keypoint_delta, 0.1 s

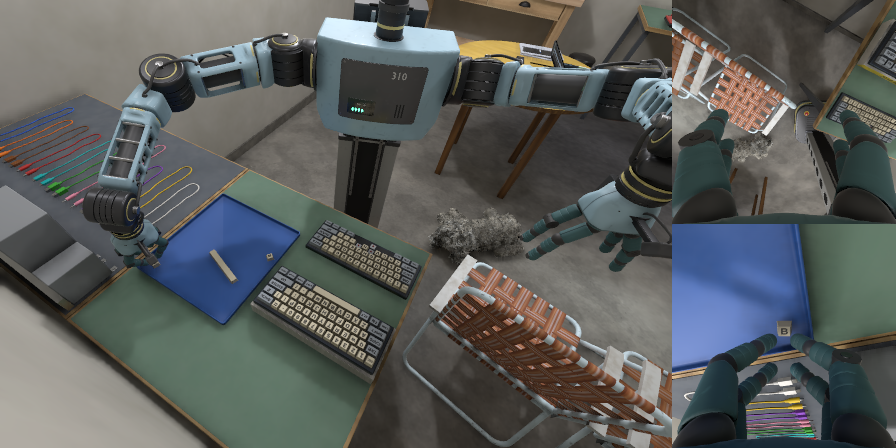R -433 649 424, -18 97 18, -70 0 -71, 13, tips 19 -15 131, 19 14 131, -19 15 131, -19 -15 131. L 414 389 286, 0 100 0, -99 0 13, 112, tips 19 66 131, 19 -66 131, -19 -66 131, -19 66 131. Base. Camera 688, 4 77 64, 100 -6 0

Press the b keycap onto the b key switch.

R500507500495500494506500506t500505500i500496500m500495500r500504500 B500500500
